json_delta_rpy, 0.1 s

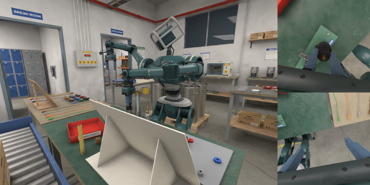R 285 -437 363, 0 0 -100, 0 -100 0, 110. L 392 -84 129, 0 0 -100, -94 -35 1, 30. Base. Camera 984 591 395, -70 -68 -20, -70 72 -2

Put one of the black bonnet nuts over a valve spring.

{"left": {"grip": 0.41}}
